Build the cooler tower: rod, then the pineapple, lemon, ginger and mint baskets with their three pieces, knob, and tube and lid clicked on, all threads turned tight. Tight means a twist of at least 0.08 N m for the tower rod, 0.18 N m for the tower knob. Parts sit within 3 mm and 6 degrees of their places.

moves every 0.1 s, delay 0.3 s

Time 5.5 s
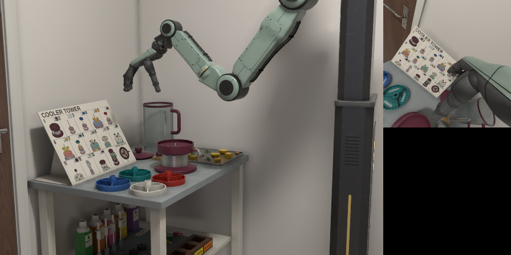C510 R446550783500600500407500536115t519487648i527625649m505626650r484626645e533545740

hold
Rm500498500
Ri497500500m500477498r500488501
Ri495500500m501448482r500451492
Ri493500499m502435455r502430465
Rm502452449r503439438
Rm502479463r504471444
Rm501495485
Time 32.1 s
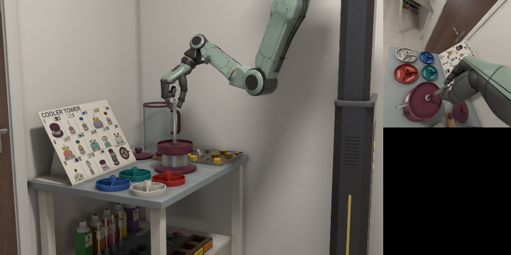C510 R478566779500600501410501456008t520537649i521575650m508553588r487548580e557539738

hold
hold
hold
R499501500
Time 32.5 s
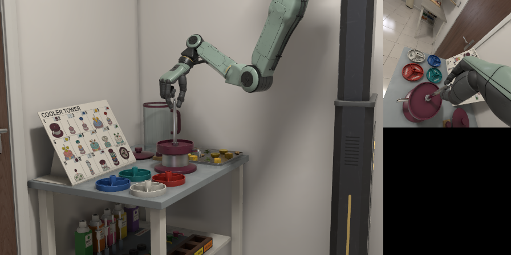C510 R478565779500600500417500445008t520537649i521575650m508553590r487548580e555538740

hold
R500500500
hold
hold
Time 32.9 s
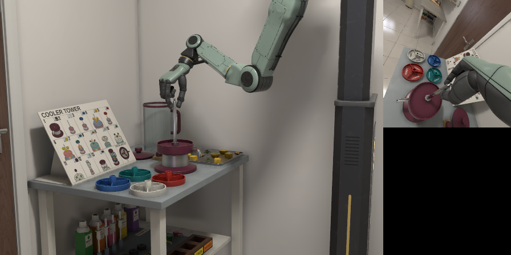C510 R478566779500600500416500445008t520537649i521575650m508553590r487548580e555537740

R500500500500501500500t500502500i500498500
R500500500500503500500t500505500i500495500
R500500500500504500500t500505500i500495500
R501500500500503500500t500505500i501494500
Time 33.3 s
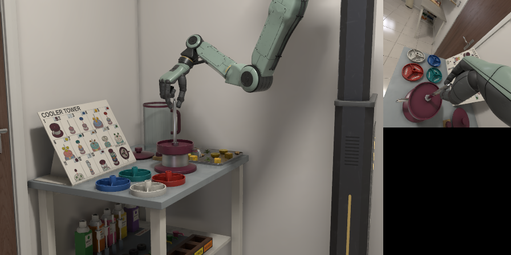C510 R478566779500600500416500445008t520537649i521575650m508553590r487548580e554537740

R500500500500503500500t500501500i500498500
R500500500500503500500t501504498i501495498m500500499r500500499
R500500499500503500500t501509497i501491496m500500496r500500497
R500500500500506500500t501512496i502488496r500500496
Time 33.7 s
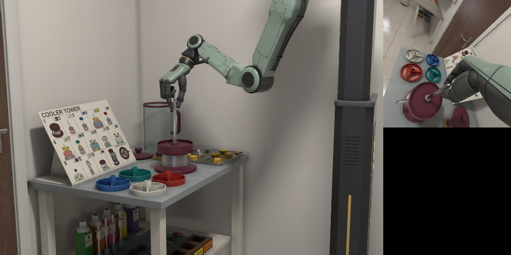C510 R478566779500600500414500450002t519541649i522571651m508553590r487548580e555538740

R500499500500520500500m500500496
R501499500500535500500i502490497m500500496r500500496
R501499499501541500500t502510497i501491497m500500496
R501499499501540500500t503511497i501490497m500500496r500500497
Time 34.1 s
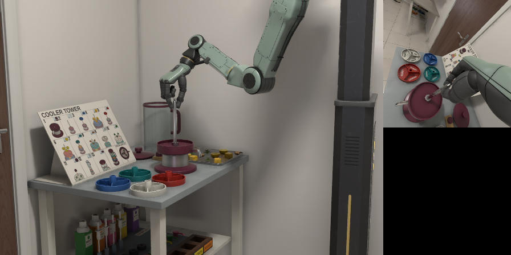C510 R478566780501600499409500459001t519541648i522569650m508553586r487548576e556539738

R500500500501538500500m500500496r500501497
R500500500501536500500t504511497r500501497
R501499499501535500500m500500497r500501497
R500500499501535499500m500500497r500501497
